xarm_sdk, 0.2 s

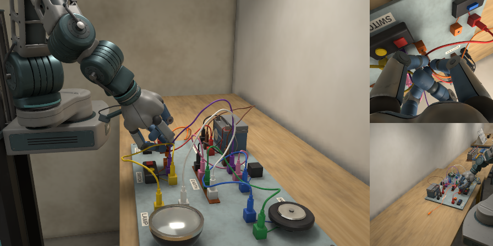R 336 -259 941, 53 28 -80, 71 38 60, 0, tips 0 -21 158, 10 0 157, 0 -23 109, -10 0 157. Base. Camera 250 -1026 1247, 16 93 -32, 99 -17 1
arm.set_servo_cartesian([335.9, -259.3, 941.4, 143.1, 0.3, 117.8])
arm.set_gripper_position(0)
arm.move_thumb(0.0, -20.5, 157.9)
arm.move_index(9.7, 0.0, 157.0)
arm.move_middle(0.0, -22.9, 109.4)
arm.move_ring(-9.6, 0.0, 156.9)
base.move(0.0, 0.0, 0.0)

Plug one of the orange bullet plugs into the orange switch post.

arm.set_servo_cartesian([335.1, -258.4, 937.3, 143.3, 1.4, 117.3])
arm.move_thumb(0.0, -19.5, 157.9)
arm.move_index(7.6, 0.0, 155.6)
arm.move_middle(0.0, -23.2, 109.8)
arm.move_ring(-7.3, 0.0, 155.5)
